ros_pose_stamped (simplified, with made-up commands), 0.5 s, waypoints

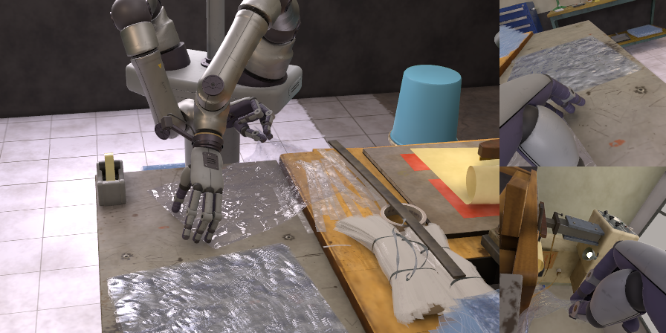R 386 315 75, 66 74 -10, -61 61 51, 0, tips 18 43 138, 23 57 139, 6 57 138, -11 27 71. L 717 269 19, 32 -25 -91, -74 -67 -8, 106, tips 16 10 135, 28 -115 137, 5 -116 138, -18 -116 134. Camera 1826 848 804, -82 -33 -47, -38 93 2
right_pose: {position: {x: 0.3863, y: 0.3147, z: 0.0751}, orientation: {x: -0.114, y: 0.734, z: 0.426, w: 0.516}}
right_gripper: {position: 0.0000}
right_thumb: {thumb_x: 0.0175, thumb_y: 0.0425, thumb_z: 0.1381}
right_index: {index_x: 0.0229, index_y: 0.0571, index_z: 0.1387}
right_middle: {middle_x: 0.0055, middle_y: 0.0573, middle_z: 0.1385}
right_ring: {ring_x: -0.0110, ring_y: 0.0274, ring_z: 0.0708}
left_pose: {position: {x: 0.7171, y: 0.2689, z: 0.0186}, orientation: {x: 0.891, y: -0.405, z: 0.201, w: 0.046}}
left_gripper: {position: 0.1056}
left_thumb: {thumb_x: 0.0164, thumb_y: 0.0104, thumb_z: 0.1347}
left_index: {index_x: 0.0284, index_y: -0.1149, index_z: 0.1373}
left_middle: {middle_x: 0.0055, middle_y: -0.1156, middle_z: 0.1378}
left_ring: {ring_x: -0.0176, ring_y: -0.1159, ring_z: 0.1336}

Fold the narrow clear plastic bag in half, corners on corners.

right_pose: {position: {x: 0.4519, y: 0.2771, z: 0.0815}, orientation: {x: 0.099, y: 0.792, z: 0.467, w: 0.380}}
right_thumb: {thumb_x: 0.0176, thumb_y: 0.0588, thumb_z: 0.1330}
right_index: {index_x: 0.0219, index_y: 0.0481, index_z: 0.1357}
right_middle: {middle_x: 0.0055, middle_y: 0.0508, middle_z: 0.1352}
right_ring: {ring_x: -0.0109, ring_y: 0.0278, ring_z: 0.0713}
left_pose: {position: {x: 0.7179, y: 0.2694, z: 0.0129}, orientation: {x: 0.890, y: -0.407, z: 0.202, w: 0.043}}
left_thumb: {thumb_x: 0.0133, thumb_y: 0.0076, thumb_z: 0.1349}
left_ring: {ring_x: -0.0175, ring_y: -0.1155, ring_z: 0.1338}
